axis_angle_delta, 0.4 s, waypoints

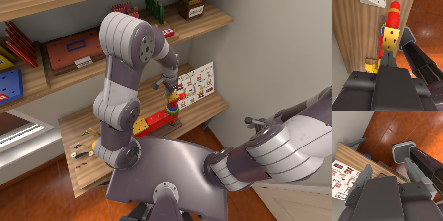R 258 -394 399, 0 -1 -100, -100 3 0, 94. L 416 63 454, 0 0 -100, -77 -64 0, 3. Base. Camera 5 8 1043, 45 8 -89, 17 -99 0

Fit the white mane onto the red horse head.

right position: 0.0 0.1 0.0; rotation: -0.09 -0.80 0.59 0.5
left position: 0.0 0.0 -0.4; rotation: -0.84 -0.54 0.00 0.3; gripper: 0.0
base: 0.0 0.0 0.0
